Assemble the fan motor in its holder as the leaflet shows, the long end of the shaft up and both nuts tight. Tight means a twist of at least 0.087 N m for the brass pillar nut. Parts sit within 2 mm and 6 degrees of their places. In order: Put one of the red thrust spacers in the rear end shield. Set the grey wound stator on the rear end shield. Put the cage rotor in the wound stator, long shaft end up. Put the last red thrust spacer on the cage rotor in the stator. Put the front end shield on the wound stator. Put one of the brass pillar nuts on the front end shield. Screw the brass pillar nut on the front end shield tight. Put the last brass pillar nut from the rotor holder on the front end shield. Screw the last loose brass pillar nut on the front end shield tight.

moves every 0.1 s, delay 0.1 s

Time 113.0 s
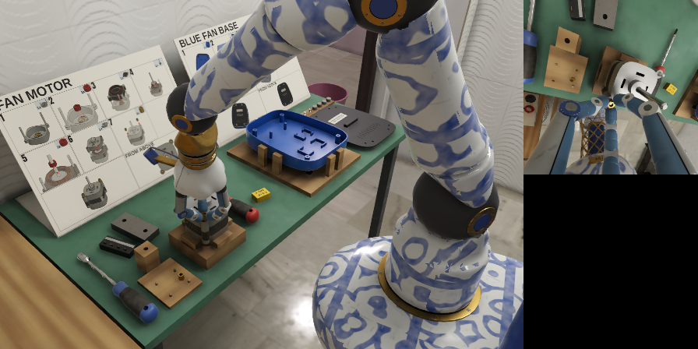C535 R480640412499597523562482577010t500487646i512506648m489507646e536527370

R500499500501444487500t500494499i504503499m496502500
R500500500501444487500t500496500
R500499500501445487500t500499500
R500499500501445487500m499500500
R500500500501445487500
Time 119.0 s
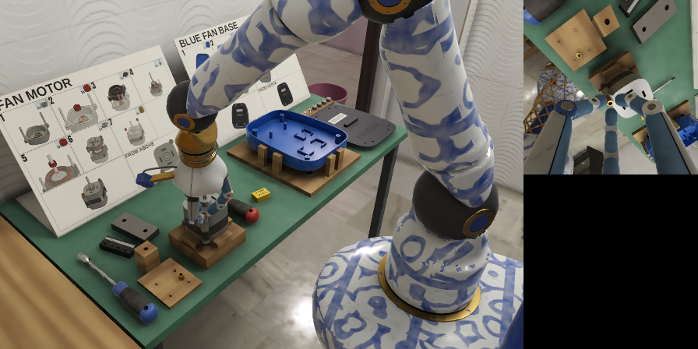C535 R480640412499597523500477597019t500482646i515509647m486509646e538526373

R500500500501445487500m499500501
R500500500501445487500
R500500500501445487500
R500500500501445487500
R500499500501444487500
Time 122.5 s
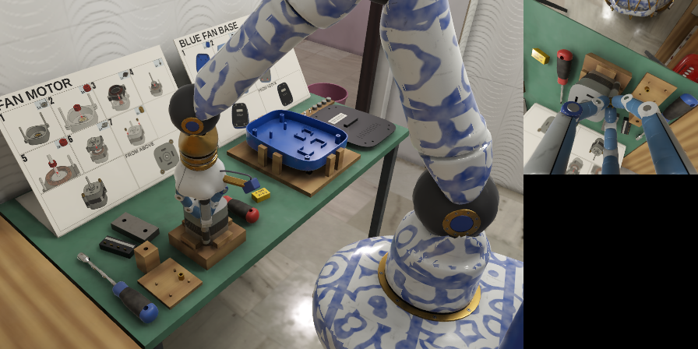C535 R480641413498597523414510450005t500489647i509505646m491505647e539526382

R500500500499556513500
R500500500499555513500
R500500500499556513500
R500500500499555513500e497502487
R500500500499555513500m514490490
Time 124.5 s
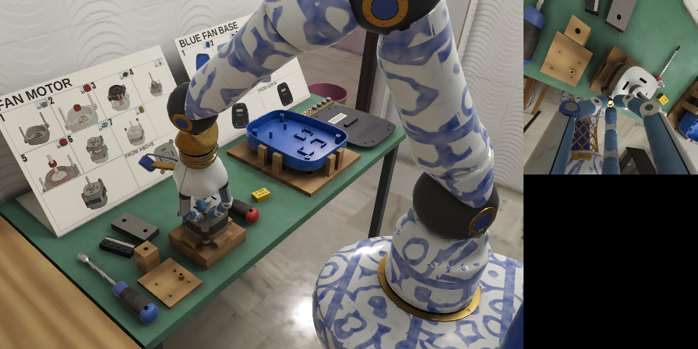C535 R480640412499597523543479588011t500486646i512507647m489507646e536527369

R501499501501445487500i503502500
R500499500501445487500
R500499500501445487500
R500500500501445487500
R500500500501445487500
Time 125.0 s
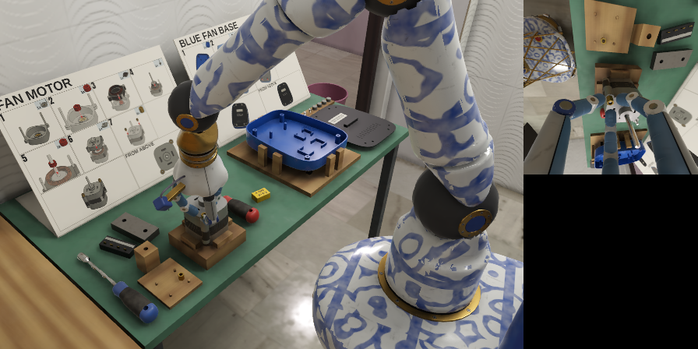C535 R480640413498597523439480577020t500482647i516509647m485509646e539526376

R500500500501445487500
R500500500501445487500
R500499500501444487500
R500499500501445487500
R500500500501445487500
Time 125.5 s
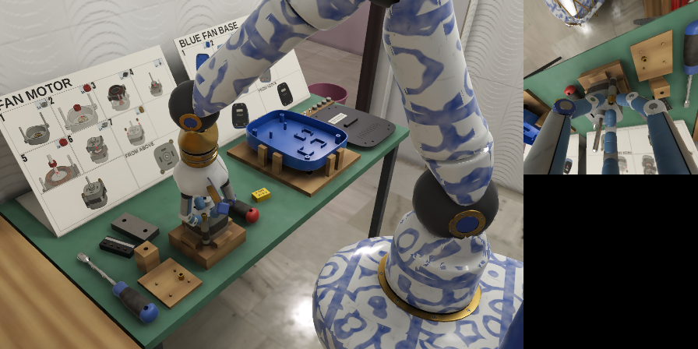C535 R480640413498597523402502483020t500482647i516509647m485509646e540525381

R500500500501445487500
R500500500501444487500e500500504
R500500500501444487500
R500500500502444487500
R500500500502444487500
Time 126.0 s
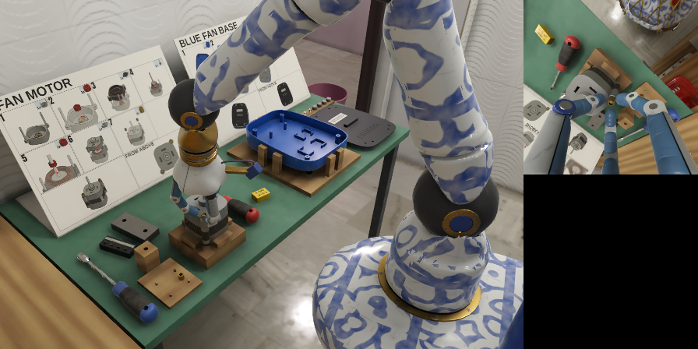C535 R480640412498598522469521407020t500482647i516509647m485509646e541525384

R500500500501444487500
R500501500501445487500
R500503500501445487500
R500503500501448488500t500503500i497498500m502499500
R500502500501469493500t500505500i495497500m504498500
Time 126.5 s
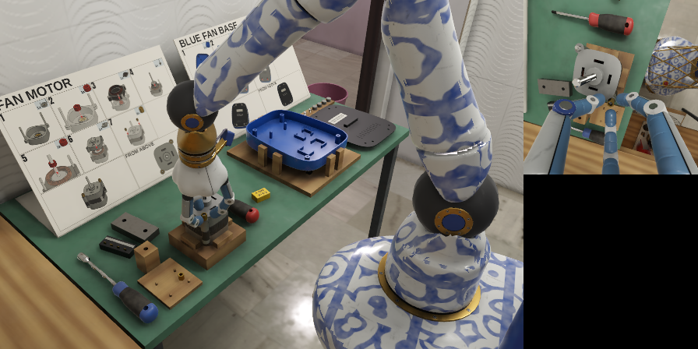C535 R480641412499597522570516431020t500482647i516509647m485509646e541526389

R501501500500490498500t500505500
Rt500505500i495497500m504498500
R500500500500500500500t500505500i495497500m504498500
Rt500500499i495497499m504498500
Rt500499499i499500499m504497500
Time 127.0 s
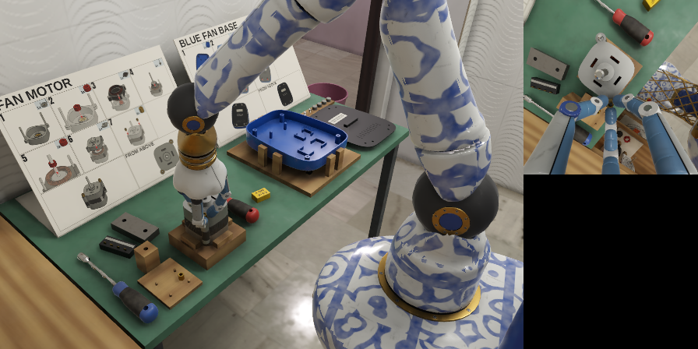C535 R480641412499597523582513445008t500488647i510506648m490506647e541526389

R500500500500504501500t500505498i494497497m503498498
R500501501499524506500t500510497i489494494m507496495
R499501501499546511500t500511496i488493493m509495494
R499500500499555513500i488493493m510494494
R500500500499556513500t500510495i487492492m511493493
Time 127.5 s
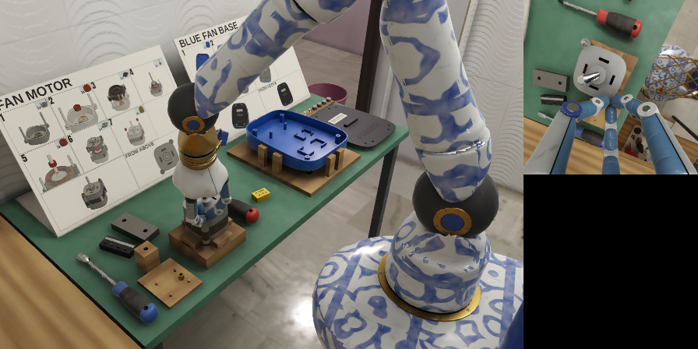C535 R480641413499597522546520414006t500489647i509505647m491506646e540526387

R500500500499556513500t500511494i485491491m512492492
R500500500499557513500t500512494
R500500501499556513500
R500500501499557513500
R500500500499557513500
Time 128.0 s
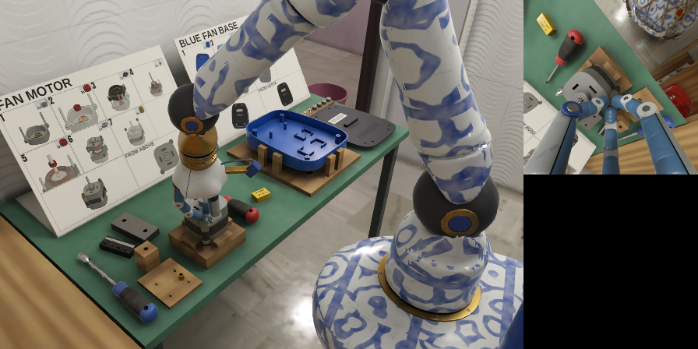C535 R480641413498597523441517421005t500489647i509505647m491506646e539526383

R500500500499556514500
R500500500499556514500e497501488
R500500501499557513500
R500501501499557513500
R500501500499556514500
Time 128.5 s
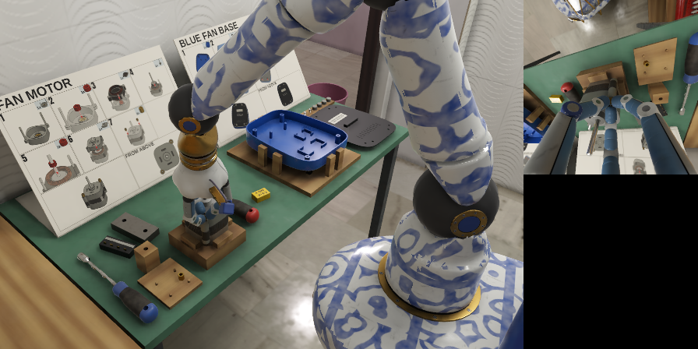C535 R480641413499597523401495516005t500489647i509505647m491506646e538526377

R500501500499556514500
R500501500499553512500t500508496i489494494m510493494
R500500501499533507500t500503499i496498498m503497498
R500500501499511503500t500499500i500500499m499500500
R500500502495501500500t500498500i500501499m498500500
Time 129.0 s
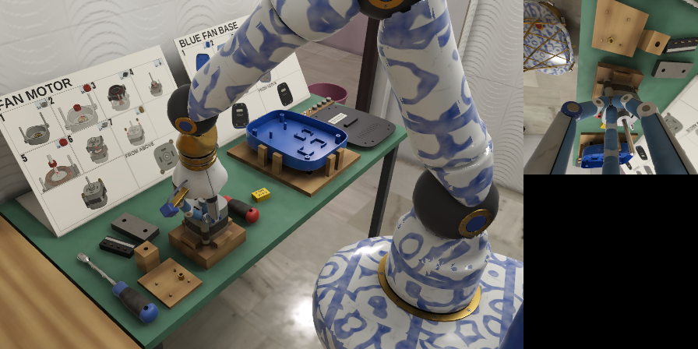C535 R480641413499597523448480583006t500489647i510505648m491507646e537527374

R500499502489498499500t500498500i501501500m498500500
R500500503486492499500t500498500i501501500m498501500
R500501503485486498500t500495500i505503500m495502500
R500502502490490499500t500495500i505504499
R500503500496496500500i504503499
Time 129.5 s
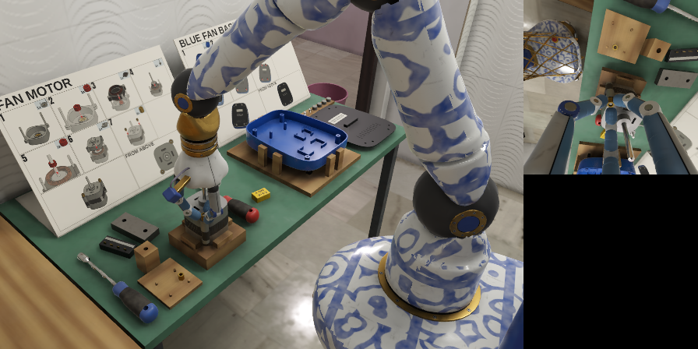C535 R480641413500600502438498578015t500484647i514507647m487508646e536527382

R500502499i501501500
Rm498501501
hold
Rm498501501
hold
hold
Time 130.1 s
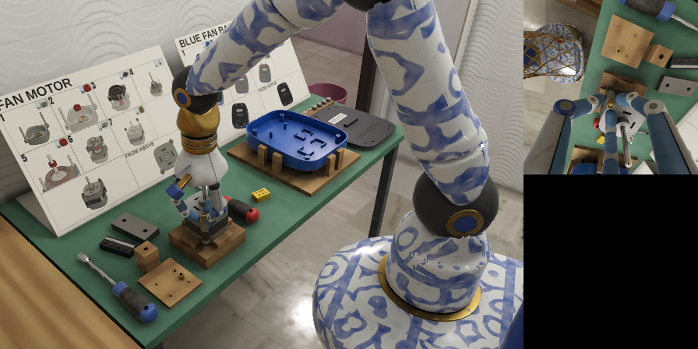C535 R480642413500600500436499577020t500482647i516509647m486509646e535528383

R500500499500500499500m497501502
R500498499499500498500
hold
R500500500
Rm500500499
hold
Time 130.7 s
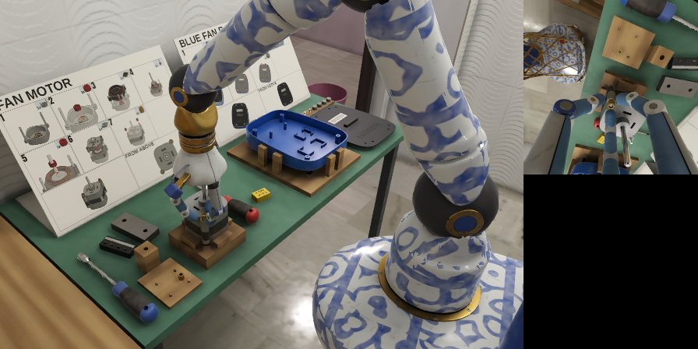C535 R480641413501600500436501577021t500482647i516509647m483509647e535528383

Rt500504500i497499500m504498500
Rt500506500i495497500m504498500
Ri495497500m505498500
Rt500506500i495497500m505497500
Rt500506500i495497500m505497500
Rt500506500i495497500m505497500
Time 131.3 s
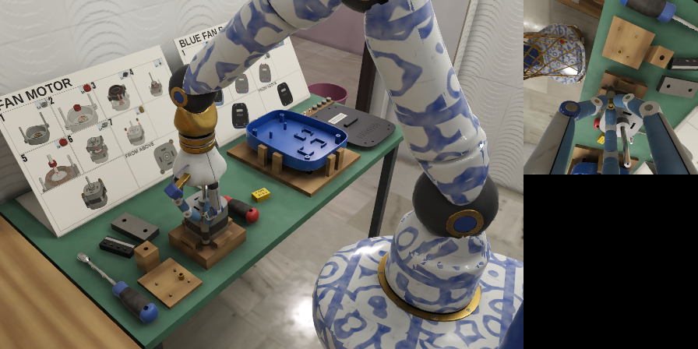C535 R480642413501600500436501577009t500489647i510506647m489507647e535528383

Rt500503498i496498497m504498498
Rt500507495i490495493m509495494
Rt500511493i486492490m513492491
Rt500512493i485492491m514492491
R500499500t500511494
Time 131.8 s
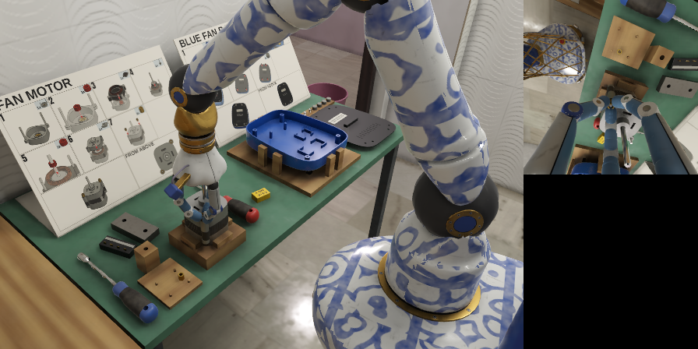C535 R480642413501600500436501577004t500491646i508505646m491506646e535528383

hold
Ri486492491
hold
hold
Rt500517490i479488485m521487485
Rt500525484i470483475m529482475
Rt500525483i470482474m530482474
hold
Ri470483474
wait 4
R500498500
hold
hold
R500498500500504500500
R500498500500509500500
R500498500500510500500
R500498500500509500500
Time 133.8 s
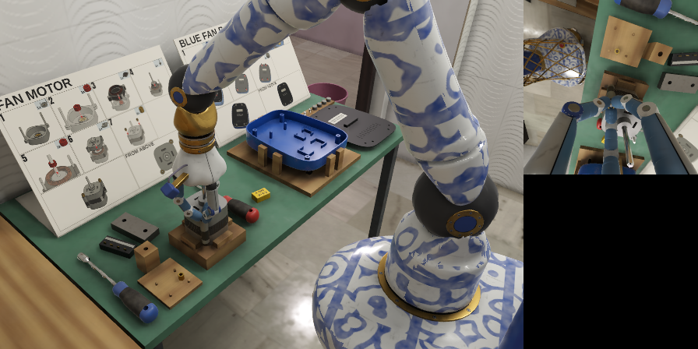C535 R480642413501600500445501583004t500491646i509504646m491506646e534528382

R500498500500509500500
R500498500500509500500
R501498500500509500500
R501498500500509500500
R500498500500509500500
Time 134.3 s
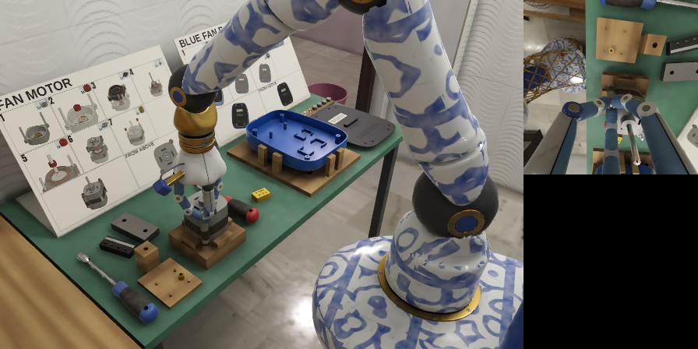C535 R480642413501600499460501592004t500491646i509504646m492507646e534528382

R500498500500510500500i468484474m528480475
R500498500500511500500
R501498500500511500500
R501498500500512500500
R500498500500512500500
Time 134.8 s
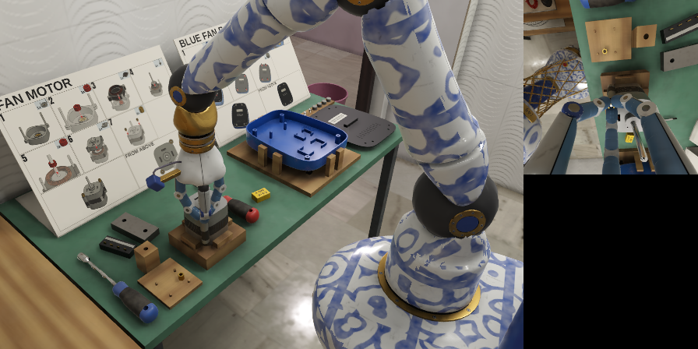C535 R480642413501600499480501598004t500491646i510503646m492507646e534528381

R500498500500512500500i467486473m527479475
R500498500500512500500
R501499500500512500500
R501498500500512501500i466487473m525477475
R500498500500509500500
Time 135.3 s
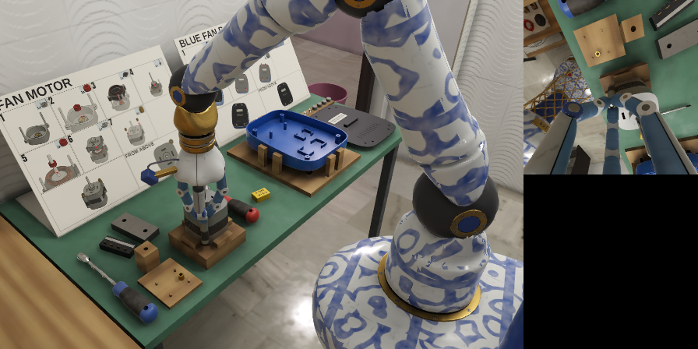C535 R480642412501600499502501600004t500491646i510502646m494508646e534528380

R500499500500506500500t501524484i465489473m524476475
R500499500500504500500
R501498501500504500500
R501498501500504500500t501524484i465490473m523474475
R500498500500505500500
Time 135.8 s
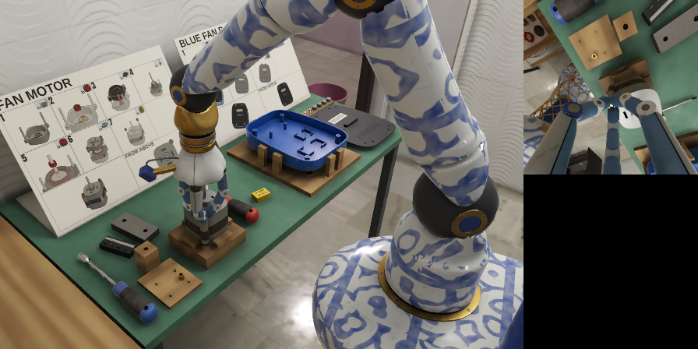C535 R480642412501600499511501599004t500491646i510502646m494508646e533528379

R500498500500505500500
R501499500500504500500t501524484i465491473m522473475
R501498500500504500500t501525484
R500498500500504500500t501525484m523474475
R500498500500504500500t501525483
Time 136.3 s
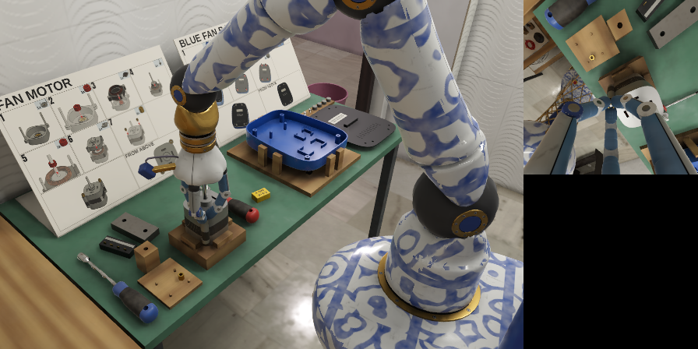C535 R479642413500600499519501598004t500491646i508505646m490505646e533529379

R501498500500505500500t501525483m526477474
R501498500500508500500t501525483i468487474m527478474
R500500500500499500500t501525483
Rt501525483
Rt501525483
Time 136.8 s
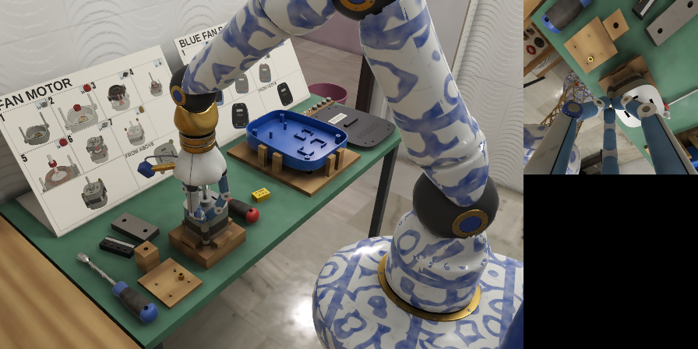C535 R479642413500600499521501598004t500491646i507506646m490504646e533529379

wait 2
R501498500t501518489i477489484m521485484
Rt500505497i493497496m507495496
R501498500t500499500i500501500m499500500
R500497500t500499500i501501500m499500500
R500498500t500499500i501501500m498500500
Rt500498499i501501499m499500499
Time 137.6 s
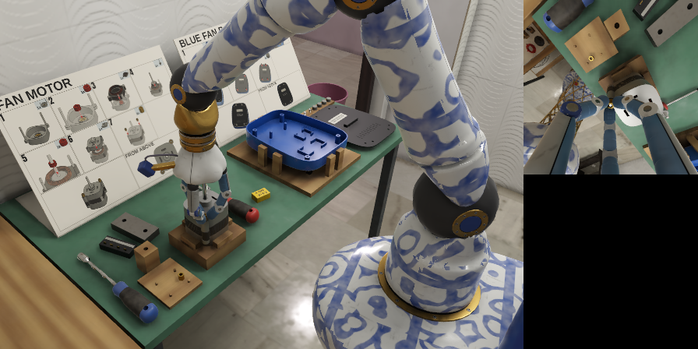C535 R479641413500600499522501598009t500488647i509507647m487505647e533528379

Rt500494499i505503499m495503499
Rt500492500i507503500m495505500
Rt500494500m496504500
hold
Rm500501500
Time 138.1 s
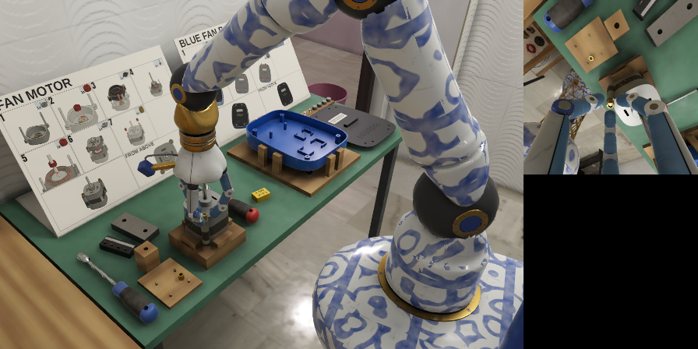C535 R480641413500600499522501598023t500480646i516510647m483509646e533528379

Ri501500500
hold
R500501500
hold
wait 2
R500499500501483500500t500501500i498498499m502499499
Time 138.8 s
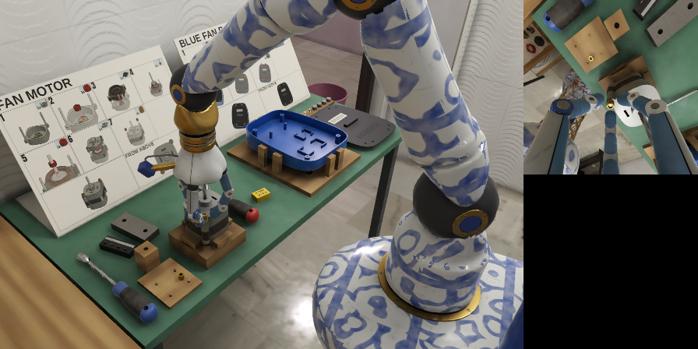C535 R480641413500600499522501598024t500480646i517510646m483510646e533529379

R500499499502465500500t500508496i489493494m511494494
R500499500501460500500t500502500i497498499m503499499
R500500500500460500500t500508497i489494495m511494495
R500500500500460500500t500513494i484491490m516491490
R500500500500463500500t500515492i483490488m518490488
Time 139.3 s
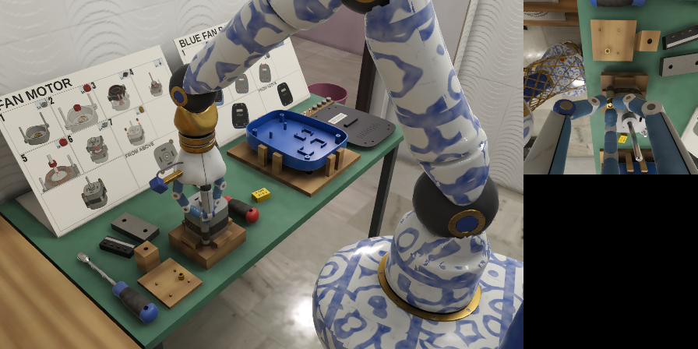C535 R479641413500600500451500587004t500488643i507504642m492505642e535528382

R501500500500477500500t500493504i510506505m491505505
Rt500487507i513507507m489506506
Rt500485507i513507506m487508507
R500502500i505502502m495503502
Rt500499500m501500500
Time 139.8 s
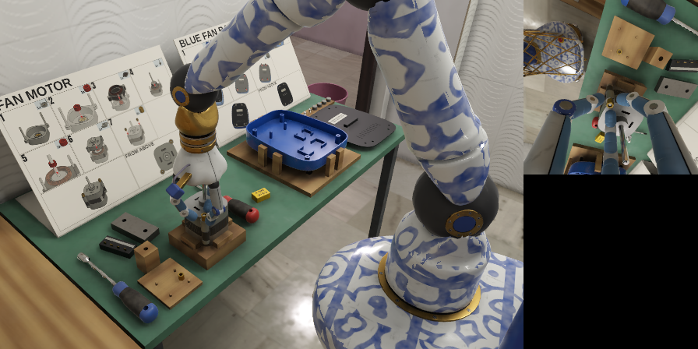C535 R480641413500600500435500576026t500478648i517510647m482511648e536527383

Rt500503499i498499500
Rt500509498i494497499m506496499
Rm506497499
R500500500t500506500i495497500m505497500
Rt500504500i496497500m505497500
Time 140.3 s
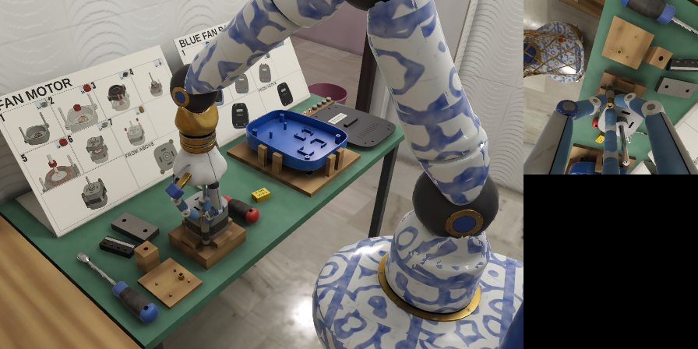C535 R480641413500600500435500576012t500487646i512507647m488507647e536527383

Rt500505500i496497500m504497500
Rt500499500i495497500m505497500
Rt500502499i498499499m503498499
Rt500506497i493496496m508495495
Rt500511494i489494492m512493491
Rt500513494i486492491m514491490
Rt500512494
